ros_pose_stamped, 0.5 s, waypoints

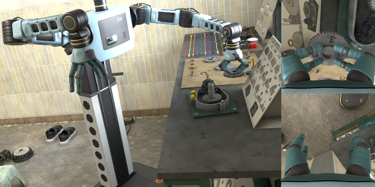R 389 -438 314, 0 0 -100, 0 100 0, 112, tips 19 -66 131, 19 66 131, -19 66 131, -19 -66 131. L 595 285 97, 0 0 -100, -80 -60 0, 19, tips 19 18 107, 19 -17 107, -19 -19 108, -19 21 108. Base. Camera 1253 -1115 677, -63 68 -37, 77 62 -16
right_pose: {position: {x: 0.3890, y: -0.4383, z: 0.3144}, orientation: {x: 0.000, y: -1.000, z: 0.000, w: 0.001}}
right_gripper: {position: 0.1117}
right_thumb: {thumb_x: 0.0186, thumb_y: -0.0659, thumb_z: 0.1312}
right_index: {index_x: 0.0186, index_y: 0.0657, index_z: 0.1312}
right_middle: {middle_x: -0.0186, middle_y: 0.0657, middle_z: 0.1312}
right_ring: {ring_x: -0.0186, ring_y: -0.0657, ring_z: 0.1312}
left_pose: {position: {x: 0.5950, y: 0.2854, z: 0.0973}, orientation: {x: 0.895, y: -0.447, z: -0.001, w: 0.002}}
left_gripper: {position: 0.0192}
left_thumb: {thumb_x: 0.0186, thumb_y: 0.0183, thumb_z: 0.1074}
left_index: {index_x: 0.0186, index_y: -0.0172, index_z: 0.1075}
left_middle: {middle_x: -0.0186, middle_y: -0.0193, middle_z: 0.1080}
left_ring: {ring_x: -0.0186, ring_y: 0.0206, ring_z: 0.1076}
base: {forward: 0.0000, left: 0.0000, turn_left: 0.000}

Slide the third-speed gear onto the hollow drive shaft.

right_pose: {position: {x: 0.3886, y: -0.4390, z: 0.3141}, orientation: {x: 0.000, y: -1.000, z: 0.000, w: 0.001}}
left_pose: {position: {x: 0.5728, y: 0.1108, z: 0.1371}, orientation: {x: 0.894, y: -0.447, z: 0.001, w: 0.000}}
left_gripper: {position: 0.0048}
left_thumb: {thumb_x: 0.0186, thumb_y: 0.0076, thumb_z: 0.1004}
left_index: {index_x: 0.0186, index_y: -0.0022, index_z: 0.0964}
left_middle: {middle_x: -0.0186, middle_y: -0.0023, middle_z: 0.0957}
left_ring: {ring_x: -0.0186, ring_y: 0.0049, ring_z: 0.0971}
